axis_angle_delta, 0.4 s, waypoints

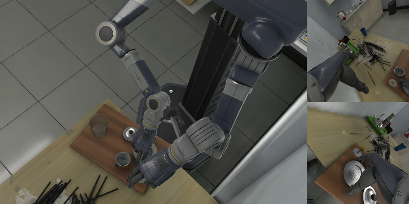R 410 155 30, 1 0 -100, 87 50 1, 96, tips 15 -12 123, 23 106 124, 6 106 125, -10 40 66, -21 39 60. L 528 291 364, 4 -6 -100, -99 13 -5, 96, tips 15 12 123, 23 -106 124, 6 -106 125, -10 -40 66, -22 -39 60. Base. Camera 758 473 1363, -34 -31 -89, -79 60 9

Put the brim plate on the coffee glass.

right position: 0.0 0.0 -0.5; rotation: 0.95 0.08 -0.31 0.1; thumb: 0.0 0.4 0.1; index: 0.0 -0.7 0.1; middle: 0.0 -0.4 0.0; ring: 0.0 0.0 0.0; little: 0.0 0.0 0.0
left position: 0.0 0.0 0.0; rotation: 0.86 -0.52 -0.02 0.1; thumb: 0.0 0.0 0.0; index: 0.0 0.0 0.0; middle: 0.0 0.0 0.0; ring: 0.0 0.0 0.0; little: 0.0 0.0 0.0
base: 0.0 0.0 0.0
